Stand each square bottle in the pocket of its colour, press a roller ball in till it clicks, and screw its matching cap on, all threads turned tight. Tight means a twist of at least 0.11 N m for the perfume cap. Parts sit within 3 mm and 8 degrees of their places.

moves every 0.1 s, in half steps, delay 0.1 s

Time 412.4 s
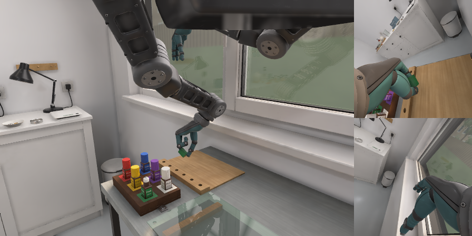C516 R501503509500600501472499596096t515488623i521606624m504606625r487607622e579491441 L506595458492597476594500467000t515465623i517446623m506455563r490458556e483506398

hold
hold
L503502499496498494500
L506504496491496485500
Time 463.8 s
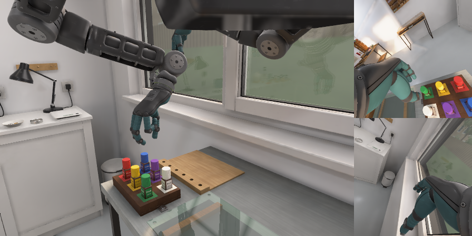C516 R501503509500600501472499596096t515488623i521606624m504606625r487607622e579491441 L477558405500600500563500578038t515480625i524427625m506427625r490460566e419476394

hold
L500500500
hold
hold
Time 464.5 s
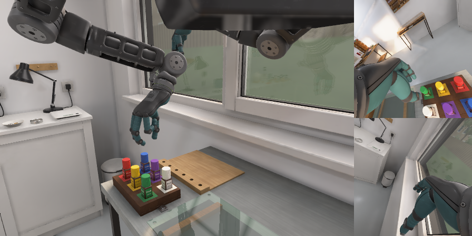C516 R501503509500600501472499596096t515488623i521606624m504606625r487607622e579491441 L477558405500600500563500578038t515480625i524427625m506427625r490459566e419476394

done
